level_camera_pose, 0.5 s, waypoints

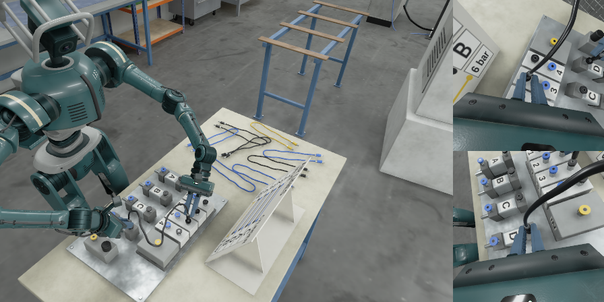R -273 944 682, 42 75 52, 78 0 -63, 11. L -69 933 729, -22 75 -62, -94 -1 33, 12. Base. Camera 1038, 4 66 75, 100 -6 0
R432736420542575552578500437011 L483733432478575438406499533012 B500500500

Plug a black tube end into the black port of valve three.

R432738420542575552578500437000 L483735432477575438406499533000
